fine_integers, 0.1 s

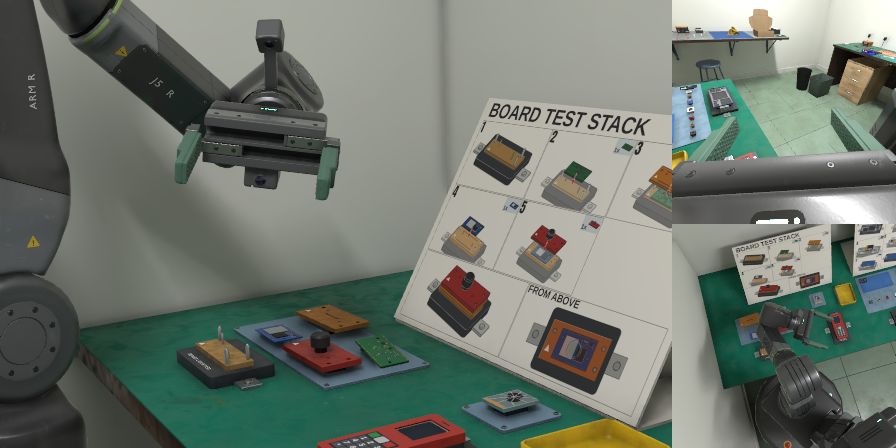R 140 -248 248, -87 -44 -22, -48 86 16, 110. Camera -600 -779 392, 84 51 -20, 51 -86 -4
14020,-24760,24772,5608,-17120,2233,11000

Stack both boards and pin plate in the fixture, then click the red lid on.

16036,-24767,21669,2728,-18885,1666,11000
